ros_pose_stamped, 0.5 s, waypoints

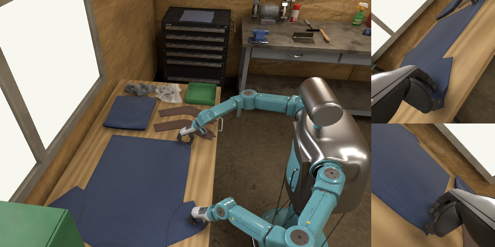R 707 -182 836, 1 0 -100, 100 0 1, 24, tips 15 27 124, 21 66 125, 4 66 125. L 582 318 835, 1 0 -100, -97 25 -1, 24, tips 15 -27 124, 21 -66 125, 4 -66 125. Base. Camera 563 1003 1979, 9 -76 -64, -99 -13 1
right_pose: {position: {x: 0.7074, y: -0.1824, z: 0.8358}, orientation: {x: 0.706, y: 0.708, z: 0.004, w: 0.004}}
right_gripper: {position: 0.0239}
right_thumb: {thumb_x: 0.0152, thumb_y: 0.0270, thumb_z: 0.1241}
right_index: {index_x: 0.0208, index_y: 0.0659, index_z: 0.1254}
right_middle: {middle_x: 0.0042, middle_y: 0.0660, middle_z: 0.1251}
left_pose: {position: {x: 0.5819, y: 0.3179, z: 0.8355}, orientation: {x: -0.611, y: 0.791, z: -0.003, w: 0.002}}
left_gripper: {position: 0.0240}
left_thumb: {thumb_x: 0.0150, thumb_y: -0.0269, thumb_z: 0.1243}
left_index: {index_x: 0.0210, index_y: -0.0660, index_z: 0.1250}
left_middle: {middle_x: 0.0042, middle_y: -0.0658, middle_z: 0.1250}
base: {forward: 0.0000, left: 0.0000, turn_left: 0.000}

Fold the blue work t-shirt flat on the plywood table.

right_pose: {position: {x: 0.7078, y: -0.1829, z: 0.8301}, orientation: {x: 0.707, y: 0.707, z: 0.001, w: 0.003}}
right_gripper: {position: 0.0000}
right_thumb: {thumb_x: 0.0184, thumb_y: 0.0568, thumb_z: 0.1140}
right_index: {index_x: 0.0200, index_y: 0.0464, index_z: 0.1193}
right_middle: {middle_x: 0.0043, middle_y: 0.0551, middle_z: 0.1215}
left_pose: {position: {x: 0.5814, y: 0.3181, z: 0.8302}, orientation: {x: -0.612, y: 0.791, z: 0.000, w: 0.000}}
left_gripper: {position: 0.0000}
left_thumb: {thumb_x: 0.0175, thumb_y: -0.0565, thumb_z: 0.1148}
left_index: {index_x: 0.0200, index_y: -0.0486, index_z: 0.1191}
left_middle: {middle_x: 0.0042, middle_y: -0.0562, middle_z: 0.1211}
base: {forward: 0.0001, left: 0.0000, turn_left: 0.000}
